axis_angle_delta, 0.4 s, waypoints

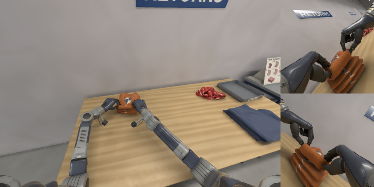R 611 44 926, 63 33 -71, 63 33 71, 2, tips 16 38 125, 26 56 126, 8 55 129, -10 43 56, -22 42 51. L 620 170 924, 57 -41 -71, -57 42 -71, 1, tips 16 -37 124, 25 -53 126, 7 -52 126, -10 -43 56, -22 -42 51. Base. Head 0 40. Camera 119 0 1465, 76 0 -65, 0 -100 0

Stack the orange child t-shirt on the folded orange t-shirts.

right position: -0.3 0.1 -1.1; rotation: -0.01 0.49 0.87 0.1; gripper: 0.0; thumb: 0.5 4.1 -2.3; index: -0.7 -2.1 -1.0; middle: -0.5 -2.8 -1.8; ring: 0.0 0.0 0.0; little: 0.1 -0.1 0.0
left position: -0.4 0.0 -1.0; rotation: -0.04 0.45 -0.89 0.1; gripper: 0.0; thumb: 0.5 -4.1 -2.3; index: -0.7 2.3 -1.2; middle: -0.2 2.1 -1.4; ring: 0.0 0.0 0.0; little: 0.1 0.1 0.1
base: 0.0 0.0 0.0
